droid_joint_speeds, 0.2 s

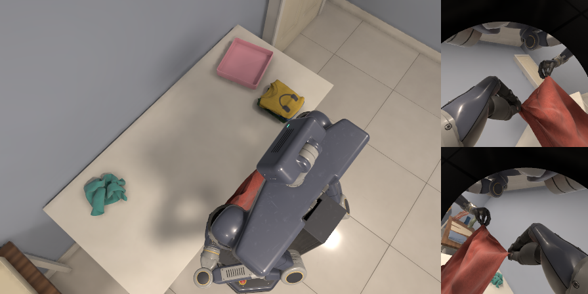R joints 14 -50 47 125 125 -115 -92, 139 -146 468, 35 74 -57, 25 51 82, 0, tips 13 38 126, 20 48 125, 3 49 126, -12 47 121, -28 49 109. L joints 15 -50 46 126 124 -115 -92, 141 140 469, 35 -74 -57, -24 52 -82, 0, tips 14 -41 124, 21 -48 125, 4 -50 126, -13 -47 122, -28 -49 109. Torso joints 836. Base. Camera -15 397 1747, 25 -32 -91, -76 -65 2

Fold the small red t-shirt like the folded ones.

[0.01, 0.00, 0.01, 0.01, -0.01, -0.01, -0.01, 1.00, 0.000, 0.000, 0.000, 0.000, 0.000, 0.000, 0.000, 0.000, 0.000, 0.000, 0.000, 0.000, 0.000, 0.000, 0.000, -0.01, 0.03, -0.02, -0.01, -0.02, 0.02, 0.01, 1.00, 0.000, 0.000, 0.000, 0.000, 0.000, 0.000, 0.000, 0.000, 0.000, 0.000, 0.000, 0.000, 0.000, 0.000, 0.000, 0.000, 0.000, 0.000, 0.00]
